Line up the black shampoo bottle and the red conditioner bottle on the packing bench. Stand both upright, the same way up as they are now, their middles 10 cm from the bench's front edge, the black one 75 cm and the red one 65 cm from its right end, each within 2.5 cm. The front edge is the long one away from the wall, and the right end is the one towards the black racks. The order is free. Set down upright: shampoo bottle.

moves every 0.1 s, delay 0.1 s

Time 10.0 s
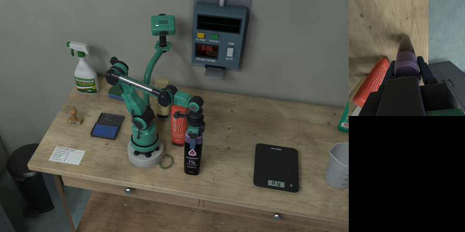C544 R519759487500600500481500402054

hold
hold
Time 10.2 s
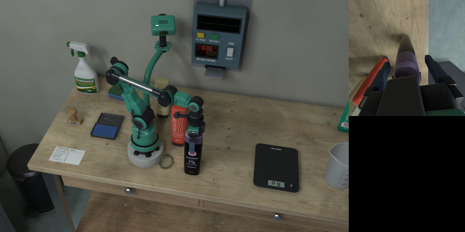C544 R519759487500600500481500402076

R500498500
R500488500
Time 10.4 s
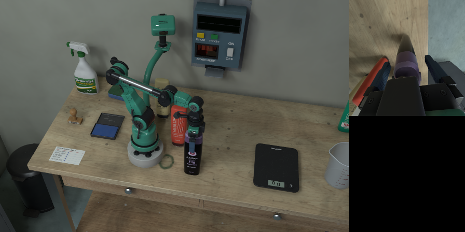C544 R519759487500600500481500402076

R500477500
R499467503
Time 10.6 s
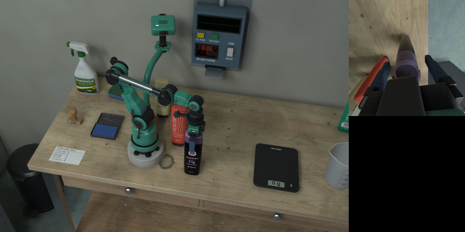C544 R519757487500600500481500402076

R497461509
R493469523500498500500
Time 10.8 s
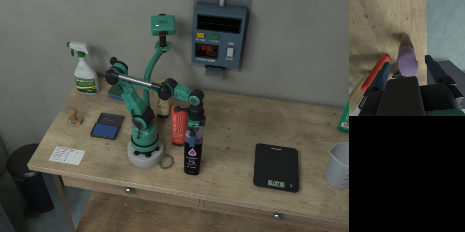C544 R519750487500600500481500402076

R488481537500497500500
R485492544500497500500
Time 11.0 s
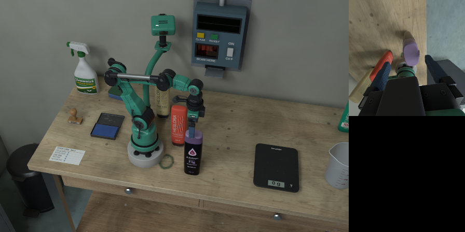C544 R518743491500600500482500402076

R484499547501497500500
R484502546501497500500
